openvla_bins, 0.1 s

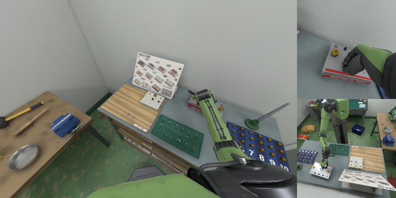R 390 31 765, 4 58 81, 78 -53 34, 4, tips 15 38 124, 24 57 125, 6 58 125, -10 43 56. Base. Camera 675, 0 -64 -77

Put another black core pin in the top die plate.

128 128 128 128 128 128 16 128 127 128 128 130 128 128 130 128 128 128 128 128 128 128
